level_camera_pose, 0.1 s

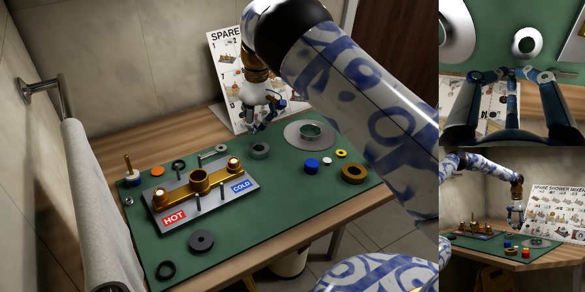R 67 505 688, 0 100 1, -100 0 -8, 12, tips 0 -15 146, 12 7 146, -11 7 145. Camera 566, -4 64 77, 100 6 0
R517626422500600501400500492012t500500500i500500500m500500500

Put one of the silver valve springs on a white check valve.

R511621409500600500400500492000t500507497i491495495m508495496
